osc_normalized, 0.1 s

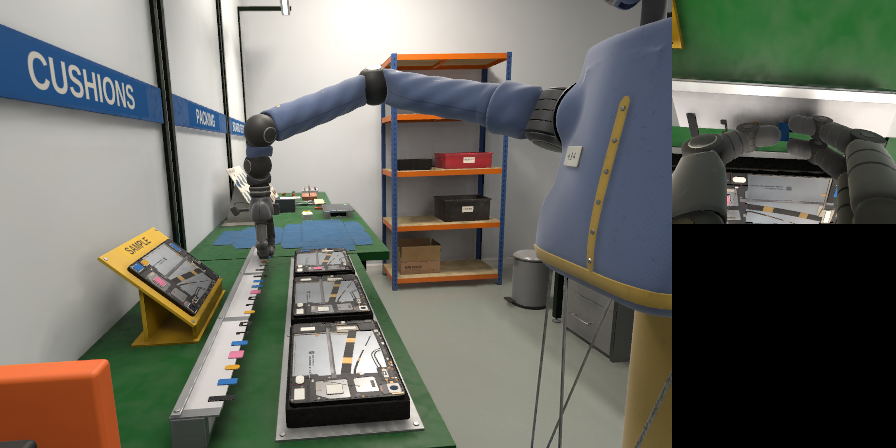R 816 -436 850, -2 0 -100, 0 -100 0, 7, tips 0 -16 158, 15 14 160, -15 14 160. Base. Camera 692 769 1163, -7 -98 -18, -100 7 -3

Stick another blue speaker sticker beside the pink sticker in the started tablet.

[-0.019, 0.015, 0.031, 0.000, 0.000, -0.069, 0.94, 0.000, 0.000, 0.000, 0.000, 0.000, 0.000, 0.000, 0.000, 0.000, 0.000, 0.000, 0.000]
